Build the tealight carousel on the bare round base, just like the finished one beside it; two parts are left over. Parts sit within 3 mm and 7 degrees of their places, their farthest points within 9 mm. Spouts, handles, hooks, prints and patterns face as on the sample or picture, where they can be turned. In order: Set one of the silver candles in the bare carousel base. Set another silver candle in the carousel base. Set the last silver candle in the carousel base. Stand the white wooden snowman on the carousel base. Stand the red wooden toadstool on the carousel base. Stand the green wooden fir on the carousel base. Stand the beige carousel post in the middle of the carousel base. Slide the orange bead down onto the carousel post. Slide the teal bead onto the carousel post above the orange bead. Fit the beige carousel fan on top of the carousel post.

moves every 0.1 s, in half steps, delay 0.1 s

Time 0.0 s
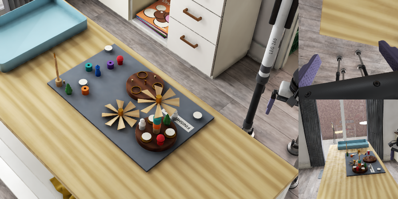C548 R627794495490599495406492534110e719763509

hold
B499498500
B497495500
B495489500
B493483500
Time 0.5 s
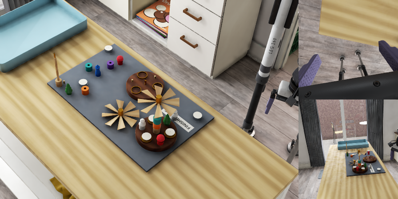C548 R626795496490599495406492534110e718763510

B490477500
B487472500
B485468500
B484465500
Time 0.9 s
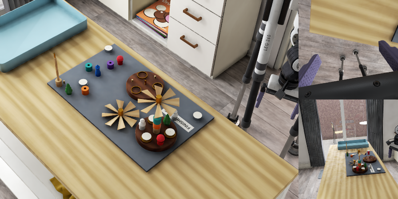C548 R618795504490599495406492534110e712763517

B482461500
B481459500
B480457500
B480456500
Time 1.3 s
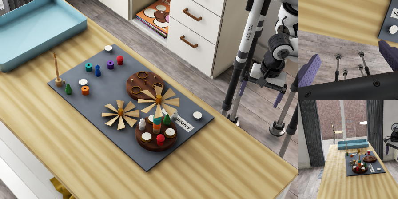C548 R605794517490599495406492534110e699763529

B480456500
B481457500
B481458500
B482460500
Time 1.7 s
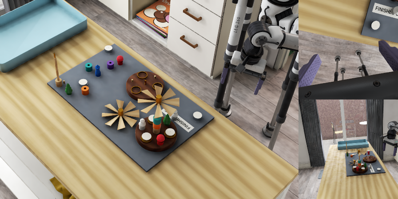C548 R591794531490599495406492534110e685763543

B483464500
B485467500
B487471500
B489476500
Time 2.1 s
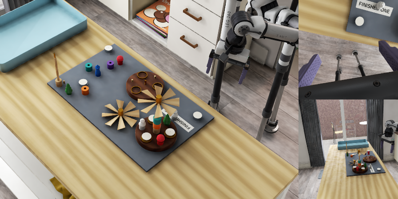C548 R580794543490599495406492534110e673763556

B491481500
B494486500
B496492500
hold
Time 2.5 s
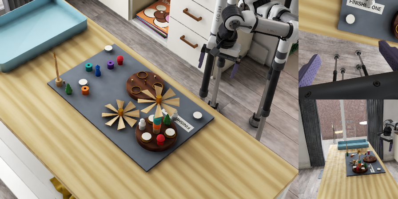C548 R574794549490599495406492534110e667763562

hold
hold
hold
hold
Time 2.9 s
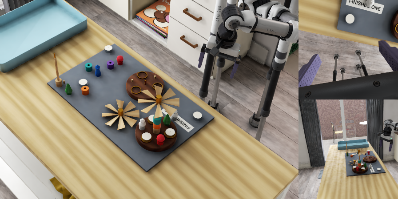C548 R574794549490599495406492534110e666763563

hold
hold
R490502508498502500500
R476506520496504500500
R457512537494508502500
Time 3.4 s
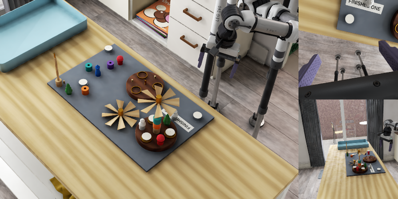C548 R573795549490599494407492535110e666763563

R439516551490512504500
R427518561486518504500
R421518565484522506460
R417518565482524508460
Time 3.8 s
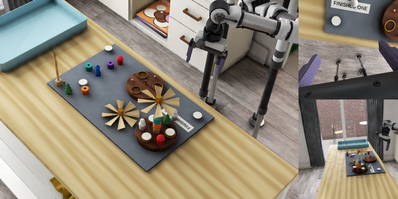C548 R562798559487599488410493543110e658760559

R417518565482526508460e426490477
R421518565482526510500
R423518563482528510460
R425516561484528512460
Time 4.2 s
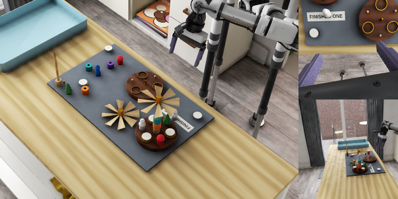C548 R545802573479595479420495559094e642757555

R425516561484528512469
R427516559484526514500
R429516559486528514500
R429516559488528514500
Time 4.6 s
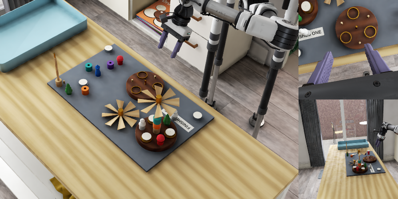C548 R529805586466590473434497575053e627755554

R425516561488528514500
R423516565488528516500
R423516567488528516500
R421516569490528516500
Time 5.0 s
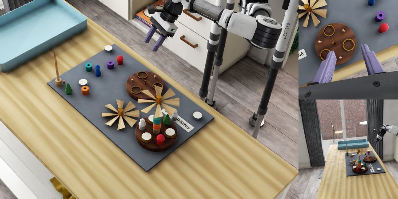C548 R516808597453584474448498585049e611754554

R417516571492526516500
R417518571492524514500
R419518569494522514500
R429516561496518512500
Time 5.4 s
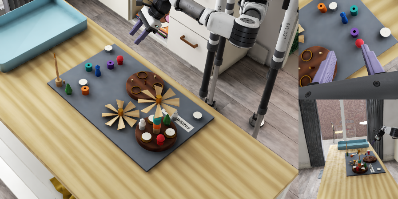C548 R497812614438576479468500595049e592757558

R443514551498514508500
R461510537498508506500
R474506522500504504500
R488502508500502502500
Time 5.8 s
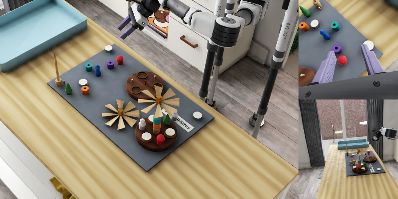C548 R485815625432571484478500598049e579761562

R496500502
hold
hold
R496512504
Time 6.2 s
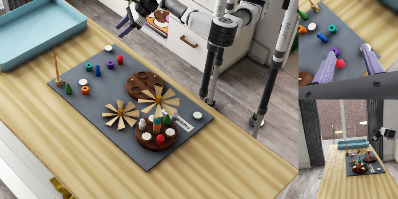C548 R483815626431571485479500598049e578761563

R488526512
R474548522500502500500
R464564533
R464570535500502502500
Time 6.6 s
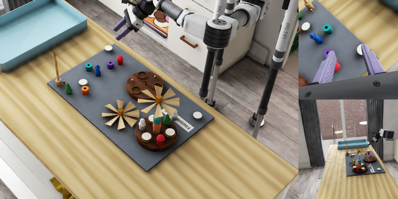C548 R479822629431571485479500598049e574764565

R468562530500502502500
R478544520
R486528512
R494512506
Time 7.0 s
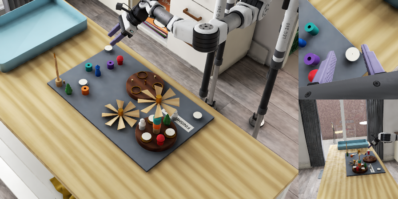C548 R473834635430570486480500598049e565773569

hold
hold
R498508500e498496502
R494520500
R490530498
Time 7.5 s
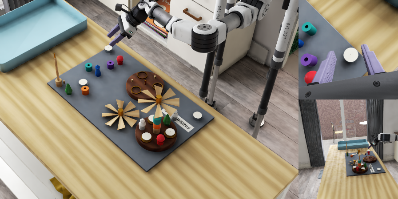C548 R473835635430570486480500598049e563774570

R490536498500502500500
R490534496
R492528498
R494518498
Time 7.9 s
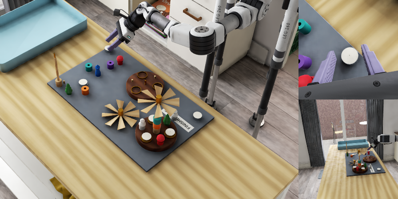C548 R471841635430570487481500598049e562778571

R496510500
hold
R500502500
R500500500500500500483
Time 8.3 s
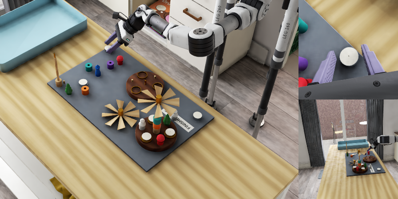C548 R470845635430570487481500598049e561780571

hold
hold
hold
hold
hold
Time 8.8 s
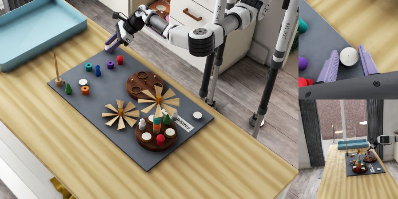C548 R470845635430570487481500598035e561780571

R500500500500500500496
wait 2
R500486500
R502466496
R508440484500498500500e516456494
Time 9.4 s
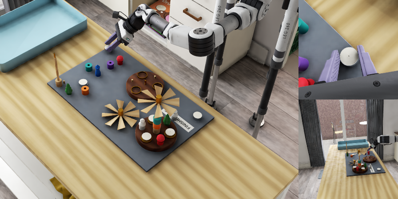C548 R470843635430570487481500598034e562780571

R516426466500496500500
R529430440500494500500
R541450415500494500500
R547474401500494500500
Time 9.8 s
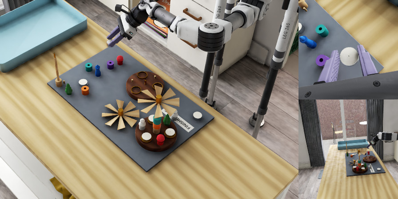C548 R474829626430570485478500598035e569771567

R549490395500494500500
R551498395500492498500e593488459
R551502395500492498500e596488465
R551504395500492500500e596492471
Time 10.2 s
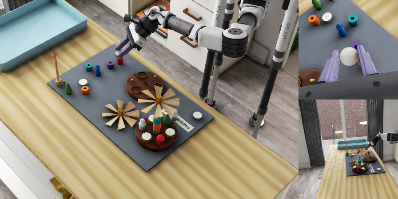C548 R484827604432570481474500596034e588767556

R551506395500492500500e598496475
R551510395498492500500e594498481
R551516397498494500500e590504487
R543524411500496500500e576510491
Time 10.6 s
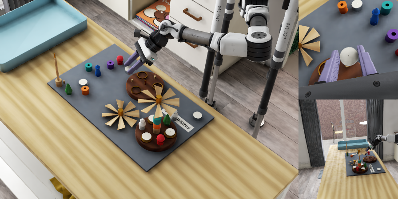C548 R495828582432570477468500595034e608766551

R535532429500496500500
R521532458
R510526480
R502514494
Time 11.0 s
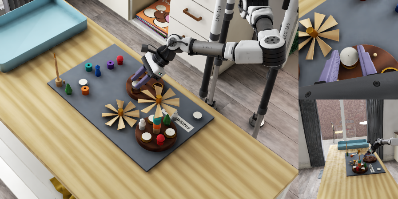C548 R501834570433570476467500594034e621770549

R500506498
hold
hold
R500504500
R500508500
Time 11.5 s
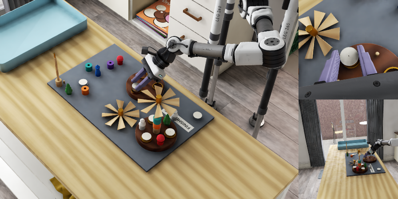C548 R501836569433570476466501594034e621771549

R500512500
R500512500
R500512500
R498510500
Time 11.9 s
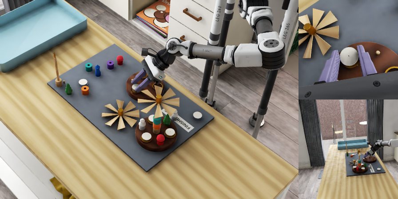C548 R501838569433570476466501594034e621773549

hold
R500502500
hold
hold
R500502500502500498510
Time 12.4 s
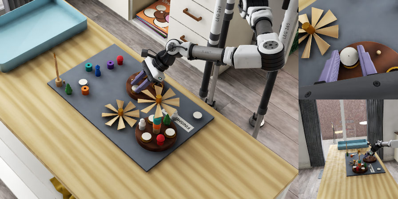C548 R501839569433570476466501594034e621774549

hold
R500502500500500500500
R500500500
hold
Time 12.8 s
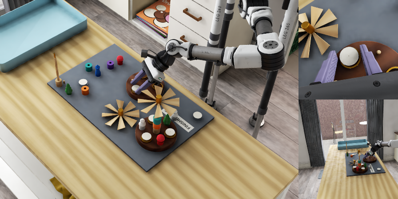C548 R501839569433570476466500594044e621774549

hold
R504486502
R502474504500502500500e504472504
R482470508500510500500
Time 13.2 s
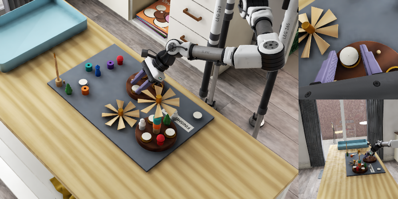C548 R501838569433570476466500594044e621774549

R458474511500520498500
R440484513500530498500
R432492515500536498505
R434498515500538498500
